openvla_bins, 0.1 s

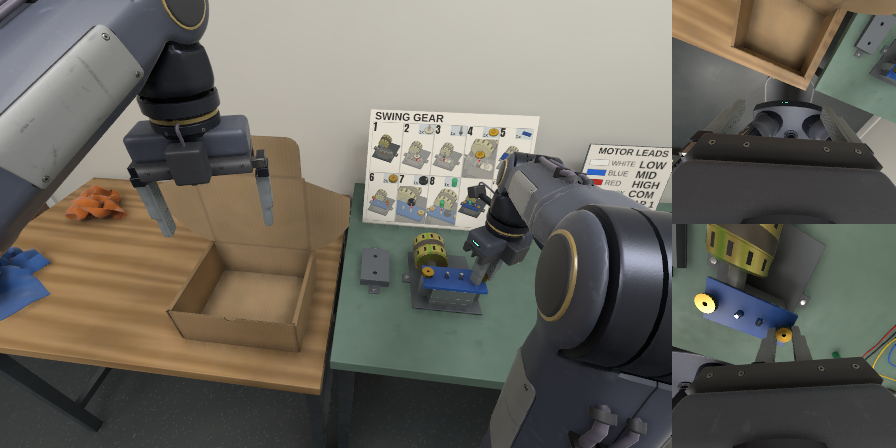R 290 102 591, 0 77 64, 93 -24 29, 21. L -147 -6 374, 0 77 64, 98 -11 14, 110. Base. Camera 534, 0 -77 -64

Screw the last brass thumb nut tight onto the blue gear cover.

127 128 128 128 93 99 73 128 128 128 128 128 128 255 128 128 128
